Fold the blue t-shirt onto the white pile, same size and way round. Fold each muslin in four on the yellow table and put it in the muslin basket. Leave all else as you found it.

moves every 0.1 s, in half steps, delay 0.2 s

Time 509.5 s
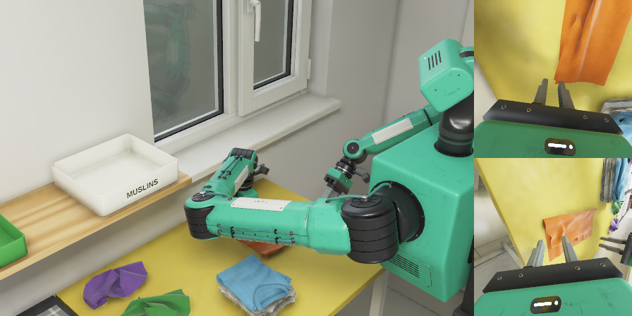C529 R569774651451573453451432446036e678688671 L503769628500600500553500415024e483701539

R500496493514482500500 L513500477500498500500
R500496493514480500500 L513498477
R500494490514478500500 L515498475502498499500
R499494491516478499500 L515500475502496499500
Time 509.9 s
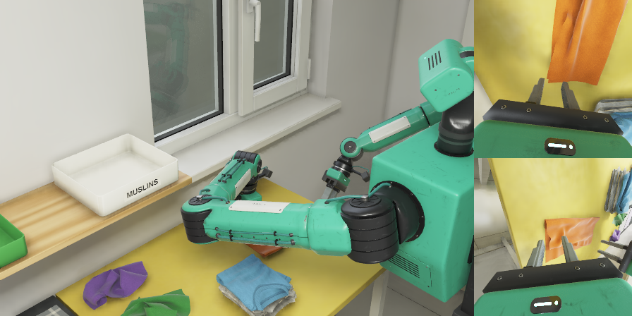C529 R569774650457578454458437434036e675686671 L506769624500600500554500416036e481702535

R499496491516476499500 L515498475500496500500
R500496490516476499500e472482505 L516498474
R502496492519474499500 L518500473500498500500
R499496491519474499500 L515500473500496500500e495498489
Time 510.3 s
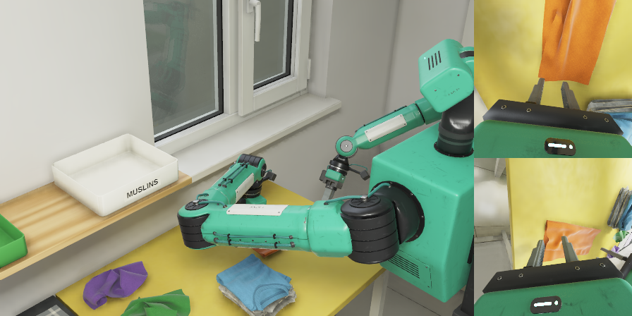C529 R569773648466583456471446421036e671684672 L509769619500600500556500417036e479702532

R500496490519474499500 L515500475
R500496490520472498500 L515500475500498500500
R500498490520472498500 L515502475500496500500
R500498493520472501500 L511502478
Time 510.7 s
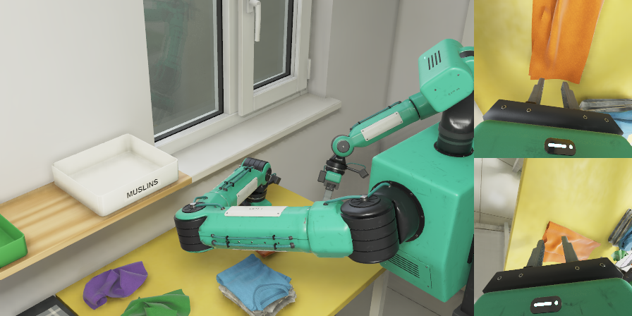C529 R569772647474589463487458410036e666680673 L512770614500600500557501418036e478702529

R500496490520472501500 L514502481499496498500
R500498490520472498500 L514500481
R502498492520472498500 L512500482500498500500
R502498492520472498500e468484500 L510502483500496500500
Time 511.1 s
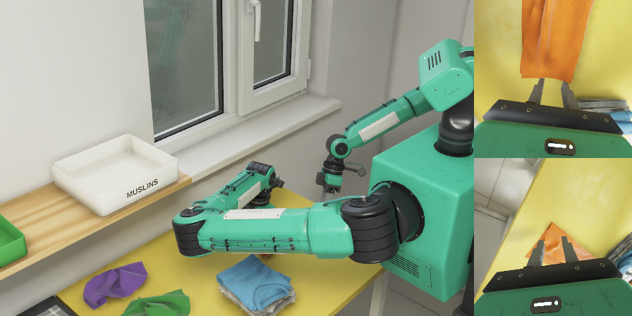C529 R569772645482594472508473404036e661677673 L515770610500600500560500420036e477703526

R502498492519474499500 L510502486500496500500
R500498490519474499500 L508502487
R502500492519474499500 L508506487500498500500
R500498493516474499500e472484498 L508508490
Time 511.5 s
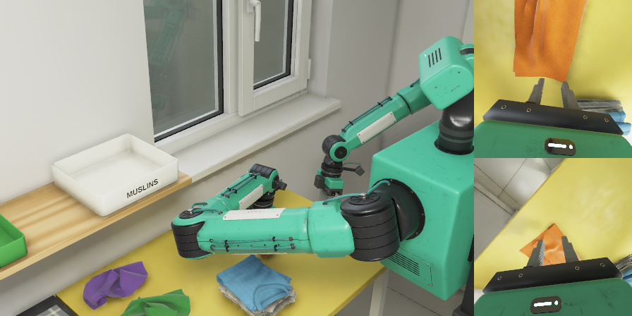C529 R569772644487598483528487405036e655673673 L517771607500600500562500421036e477703524

R502500492514476495500 L507512493
R502504492513476494500 L506514491
R500510493510478493500 L506518491
R500514493509478492500 L505520494
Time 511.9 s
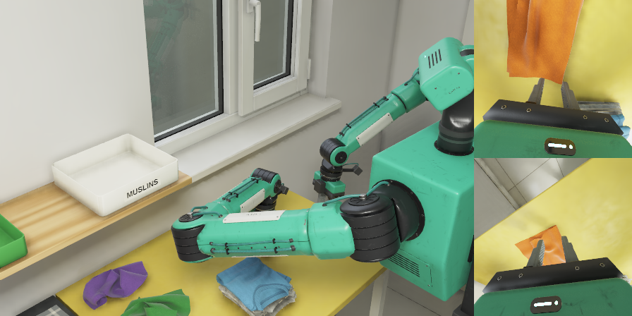C529 R569773642492599493546497411036e650670673 L519774605500600500562500422036e477705523

R501516494509480492500 L504518495
R502516496508482494500e475518495 L504518495
R502518496505490497500e492528498 L502518496e501510502
R502522496502496499500e496532501 L502514496
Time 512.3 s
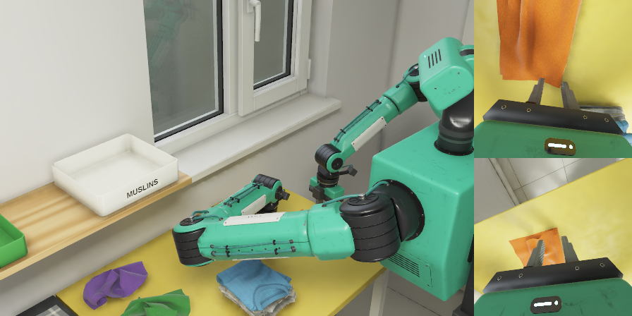C529 R569776642499600499559500419036e643670672 L519778604500600500562500422036e477707522

R502524499e497526499 L503508498
R502522499 L503510498
R499512498
L501502497
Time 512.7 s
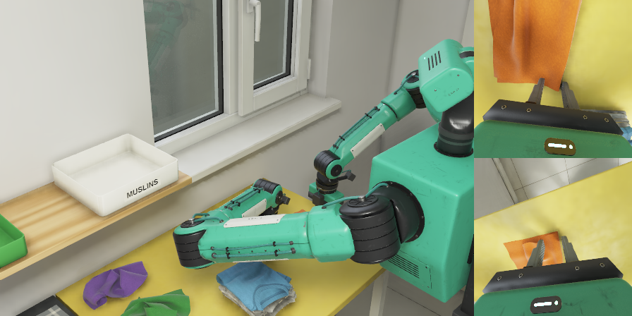C529 R569782641500600500562500422036e642675672 L520781603500600500562500422036e478709522

hold
R502500499
hold
hold
R502502499
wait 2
R502502499500500500497 L501502497500500500497
L501502497500500500496
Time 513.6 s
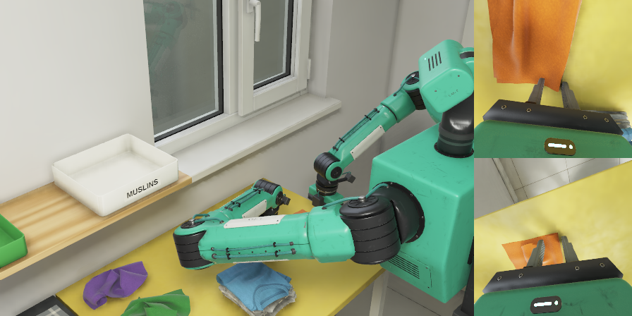C529 R569782641499600500562500421036e641677672 L520781603500600500562500422036e478709522

R502502499499500498497
L501502497499500498497
R502502499500500500497
L501502497498500501497
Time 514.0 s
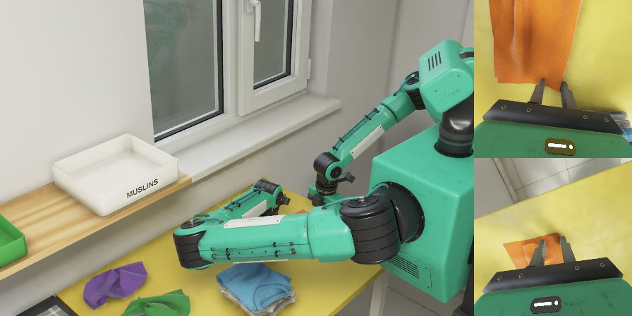C529 R569782642500600500562500422030e641677671 L520781603500600501562501422029e478709522

R503502498499500498497
L501502497500500500497
R501502497500500500497
L501502497499500498497
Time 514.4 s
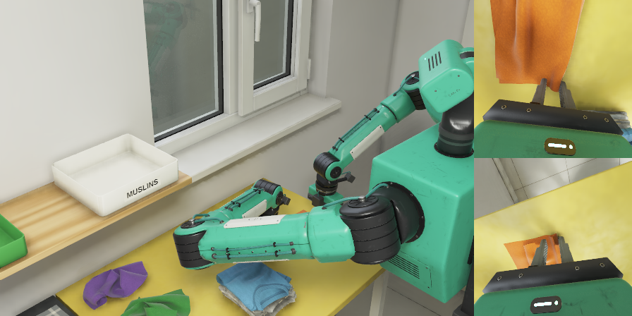C529 R569782642500600500562500422024e641677671 L520781603500600501562501422023e478709522

R503502498500500500497
L502502499498500501497
R503502498499500498497
L501502497500500500497
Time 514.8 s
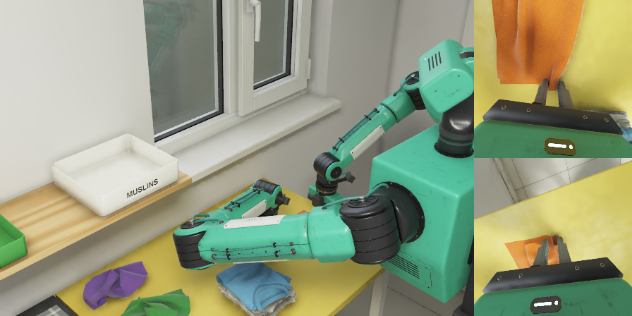C529 R569782642500600501562501422018e641677671 L520781603500600501562500422018e478709522

R501502497500500500497
L501502497500500500497
R503502498500500500497
L499502498498500501497
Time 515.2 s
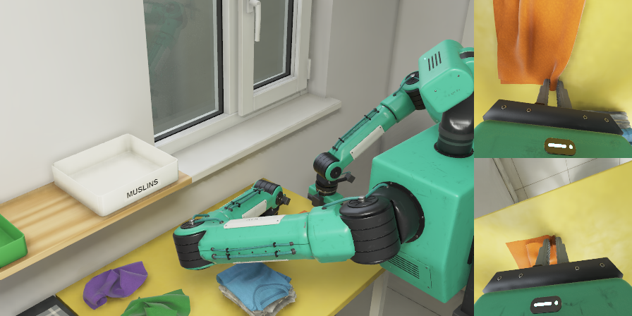C529 R569782641500600501562501422013e641677671 L520781603500600501562501422013e478709522

R502502499497500499497
L501502497
R502502499500500500497
hold
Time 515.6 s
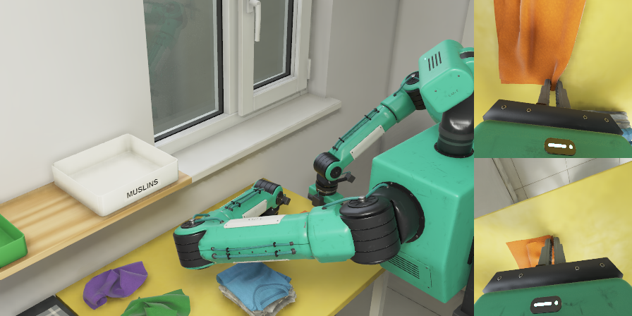C529 R569782641500600500562500422005e641677672 L520781603499600500562501422012e478709522

hold
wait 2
R502502499500500500508
hold
hold
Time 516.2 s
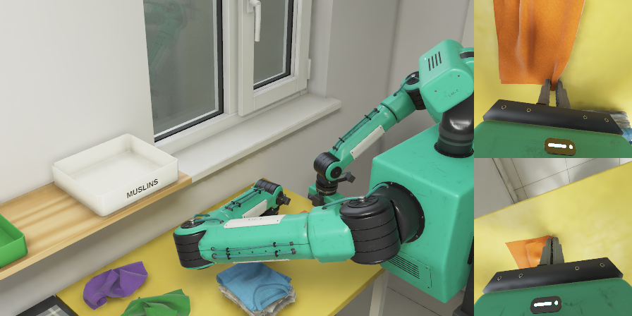C529 R569782641500600500562500422002e641677672 L520781603499600500562501422012e478709522

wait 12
R502502499500500500490 L501502497500500500494
L501502497500500500494
L501502497499500498495
L499502498499500498495
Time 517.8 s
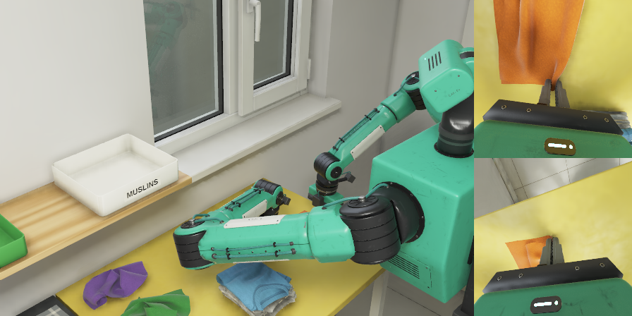C529 R569782641499600500562500422002e641677672 L520781603499600501562501422010e478709522

L499502498500500500495
hold
hold
hold
R500494500 L499494498
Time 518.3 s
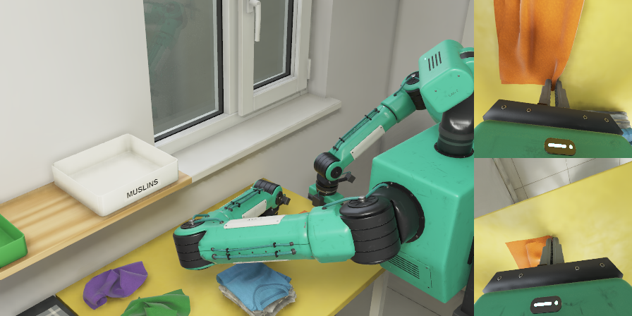C529 R569782641499600500563500422002e641677672 L520781603500600501562500422009e478709522

R498486501 L497486499
R496478501 L497478502
R496470501 L498470504
R495466503 L498466504
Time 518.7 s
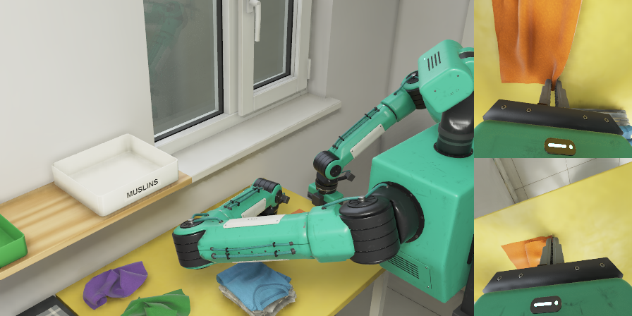C529 R569781642500600500562500422002e642676672 L519780604500600500562500422009e477709522

R495462506 L495462506
R493460507e496476498 L494460509
R493458507 L494458509
R491456508 L492456510
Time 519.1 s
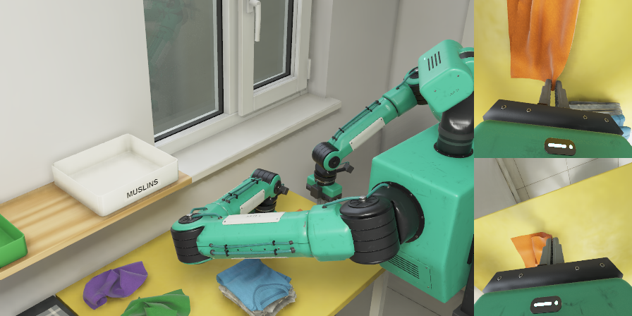C529 R567773643499600500562500422002e643673672 L518772605500600501562500422009e477706522

R490456510 L491454511e498472511
R488454511 L492456513
R489456512 L490458514
R487458513 L489460515
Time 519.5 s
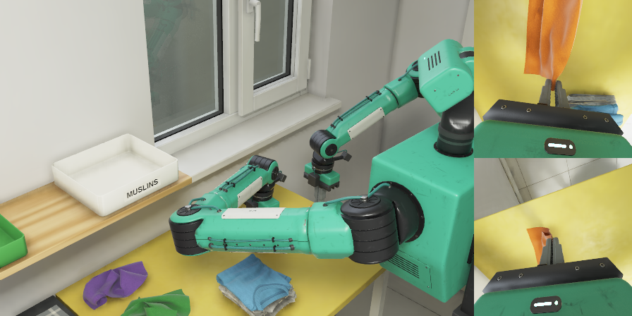C529 R565764645499600500562500422002e644667672 L516763608500600500562500422009e476701524

R486460515 L489460515
R487464513 L489462512
R489464512 L489464512
R489468512 L489468512
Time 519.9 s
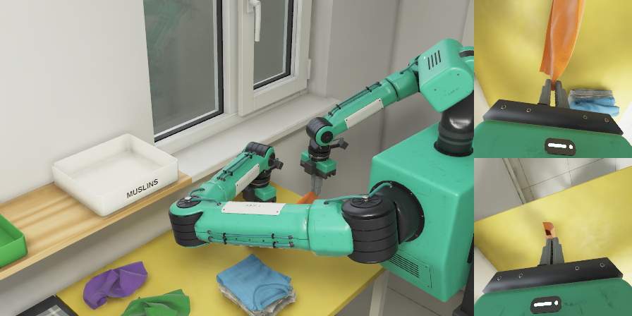C529 R562755649500600500562500422002e644663671 L514754611500600500562500421009e475696526

R491474511 L491474511
R493478507 L492478510
R493482505 L496482508
R497490502
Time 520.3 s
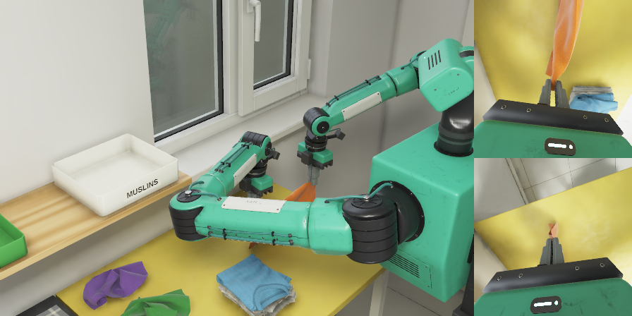C529 R559749652500600500562500422002e645660671 L512748614500600500562500421009e475693528

R500496500 L500496500
hold
L501498497
hold
